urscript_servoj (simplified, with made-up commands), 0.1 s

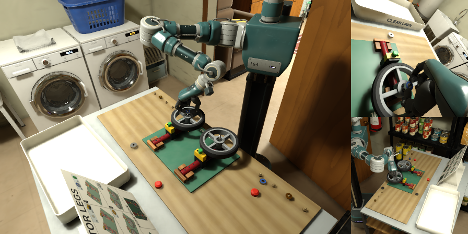R joints 106 52 -117 138 70 -107 154, 381 -216 98, 1 0 -100, 34 -94 0, 7, tips 18 31 106, 19 62 108, 6 45 63, -10 43 56, -22 41 51. Torso joints 684. Base. Camera 1060 118 703, -67 -39 -64, -47 88 -5
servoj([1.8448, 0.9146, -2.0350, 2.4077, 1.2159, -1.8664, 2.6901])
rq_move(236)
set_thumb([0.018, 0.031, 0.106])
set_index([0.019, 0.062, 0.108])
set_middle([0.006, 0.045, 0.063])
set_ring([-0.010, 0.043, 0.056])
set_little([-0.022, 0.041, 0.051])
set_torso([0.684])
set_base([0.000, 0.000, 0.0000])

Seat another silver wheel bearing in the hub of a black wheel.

servoj([1.8300, 0.9086, -2.0410, 2.4031, 1.2007, -1.8606, 2.6978])
rq_move(255)
set_thumb([0.018, 0.042, 0.101])
set_index([0.021, 0.048, 0.100])
set_middle([0.006, 0.044, 0.063])
set_little([-0.021, 0.041, 0.052])
